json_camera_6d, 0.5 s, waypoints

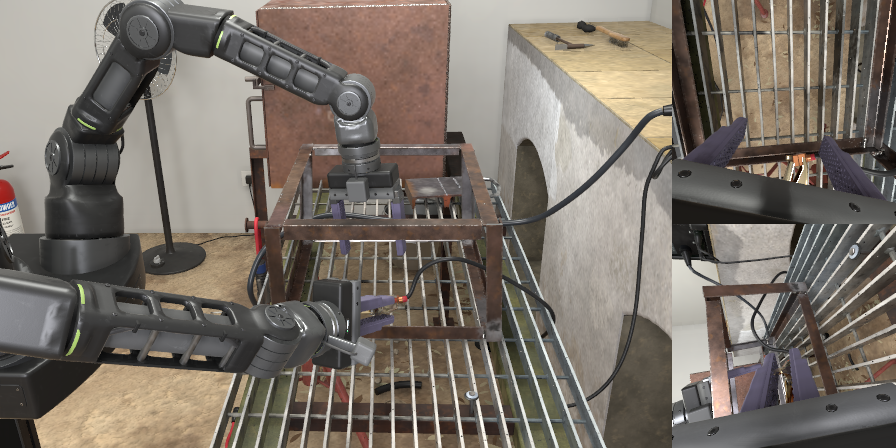R 69 126 983, 58 -3 82, -1 100 5, 16. L 64 38 1166, 14 91 38, 94 0 -35, 90. Camera 642, -3 -91 -41
{"right": {"position": [0.069, 0.126, 0.983], "rotation": [0.818, 0.038, -0.574, -0.013, 0.999, 0.048], "gripper": 0.016}, "left": {"position": [0.064, 0.038, 1.166], "rotation": [0.323, -0.408, 0.854, 0.935, 0.000, -0.353], "gripper": 0.090}}

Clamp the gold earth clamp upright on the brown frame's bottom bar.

{"right": {"position": [0.075, 0.105, 1.064], "rotation": [0.822, 0.048, -0.567, -0.010, 0.997, 0.071], "gripper": 0.000}, "left": {"position": [0.064, 0.038, 1.167], "rotation": [0.323, -0.408, 0.854, 0.936, 0.000, -0.353], "gripper": 0.090}}
